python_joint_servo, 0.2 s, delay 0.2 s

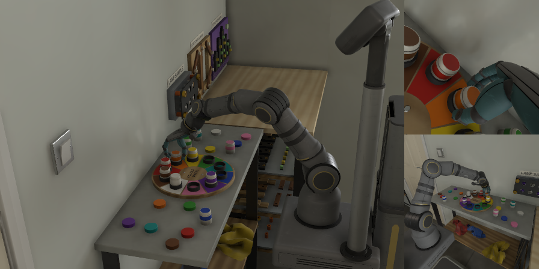R joints -13 31 -42 92 52 35 -50, 576 -140 44, 1 -1 -100, 100 -8 1, 45, tips 13 10 105, 17 68 106, 3 68 106. Torso joints 447. Base. Camera -4 1459 952, 26 -86 -44, -96 -27 -4
arm.servo_j([-0.225, 0.533, -0.725, 1.611, 0.904, 0.616, -0.866])
arm.gripper.move(0.045)
arm.move_thumb(0.013, 0.010, 0.105)
arm.move_index(0.017, 0.068, 0.106)
arm.move_middle(0.003, 0.068, 0.106)
torso.move(0.447)
base.move(0.000, 0.000, 0.000)

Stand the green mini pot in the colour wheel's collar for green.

arm.servo_j([-0.246, 0.514, -0.754, 1.587, 0.862, 0.653, -0.821])
arm.gripper.move(0.048)
arm.move_thumb(0.012, 0.009, 0.105)
arm.move_index(0.017, 0.070, 0.105)
arm.move_middle(0.003, 0.069, 0.106)
